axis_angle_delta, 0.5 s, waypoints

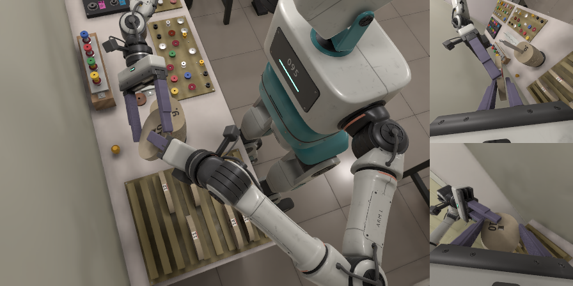R 508 6 361, 17 94 -29, 61 -33 -72, 98. L 501 34 367, 28 -73 -62, -63 35 -70, 25. Base. Camera 553 338 1057, -23 -33 -92, -92 39 8

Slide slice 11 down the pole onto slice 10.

right position: -2.3 -4.2 0.3; rotation: -0.30 -0.83 0.47 8.7; gripper: 9.3
left position: -1.0 6.4 0.3; rotation: 0.49 0.70 0.52 4.8
base: 0.0 0.0 0.0
